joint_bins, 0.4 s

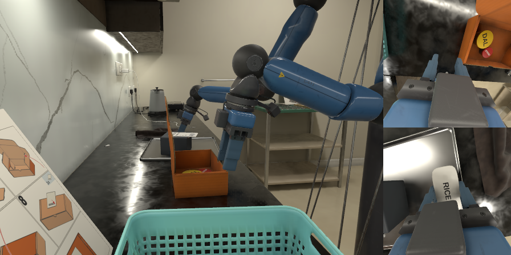R joints 50 20 73 13 -72 -33, 475 -607 898, 39 -13 -91, -31 -95 0, 56. L joints -14 14 100 5 -102 6, 533 83 981, 17 -13 -98, -18 -98 10, 44. Torso joints 788. Base. Camera 776 614 1167, -28 -94 -18, -96 29 -1

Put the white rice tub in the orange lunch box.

128 128 137 127 120 130 122 128 128 128 128 128 128 119 128 128 128 128
